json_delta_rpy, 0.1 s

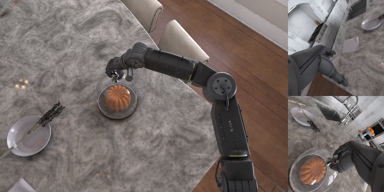R 482 -646 247, 0 0 -100, 93 -36 0, 22, tips 13 24 104, 18 59 105, 4 58 105, -10 54 102, -23 56 92. L 525 -35 358, 0 0 -100, -100 0 0, 81, tips 13 10 103, 18 -89 104, 3 -90 105, -11 -90 102, -24 -88 86. Camera 407 -148 1009, -5 -47 -88, -100 0 6

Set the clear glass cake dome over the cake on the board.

{"right": {"position": {"x": 0.1, "y": 0.1, "z": 6.0}, "rotation": {"roll": 0.1, "pitch": -0.7, "yaw": 0.0}, "grip": 0.65, "thumb": {"thumb_x": 0.0, "thumb_y": -5.8, "thumb_z": 0.0}, "index": {"index_x": 0.0, "index_y": 5.9, "index_z": 0.2}, "middle": {"middle_x": 0.0, "middle_y": 5.9, "middle_z": 0.2}, "ring": {"ring_x": 0.0, "ring_y": 6.5, "ring_z": 0.0}, "little": {"little_x": -0.9, "little_y": 7.3, "little_z": 0.1}}}
